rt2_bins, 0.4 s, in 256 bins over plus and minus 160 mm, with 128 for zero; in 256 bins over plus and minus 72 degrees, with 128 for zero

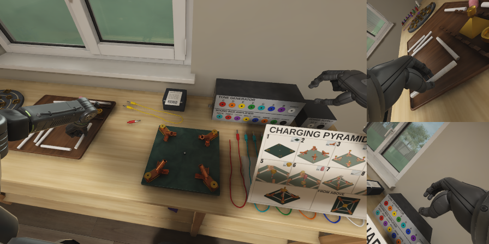R 511 -288 372, 58 27 -76, 69 32 64, 28, tips 13 19 105, 20 59 105, 5 60 105, -8 34 55, -18 33 50. L 513 533 43, 0 0 -100, 7 -100 0, 8, tips 12 -29 104, 20 -49 105, 5 -49 105, -8 -34 51, -18 -33 46. Base. Head 8 48. Camera 131 11 630, 66 9 -74, 14 -99 0

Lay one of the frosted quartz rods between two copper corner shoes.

0 128 128 128 128 128 128 166 128 128 128 128 128 128 128 128 128 128 128 128 128 128 128 129 124 131 128 128 127 255 128 128 128 128 128 128 128 128 128 128 127 127 128 127 127 128 128 128 128 128
